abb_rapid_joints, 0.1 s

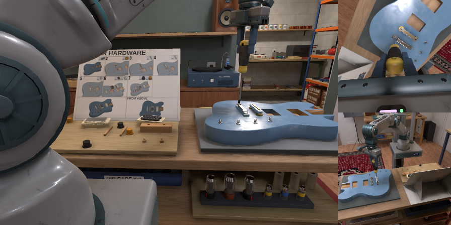R joints 36 51 2 41 0 89 17, 610 -356 1119, 0 1 -100, -78 -62 0, 31. Torso joints 546. Camera -96 -152 1134, 95 7 -31, 7 -100 -2
MoveAbsJ [35.5,50.9,2.0,41.0,-0.3,88.9,17.2], vmax, fine, tool0;
g_MoveTo 31.1;
Set_torso [546.1];

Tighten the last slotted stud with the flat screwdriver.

MoveAbsJ [33.8,50.3,-3.1,42.4,3.6,87.9,43.4], vmax, fine, tool0;
g_MoveTo 21.7;
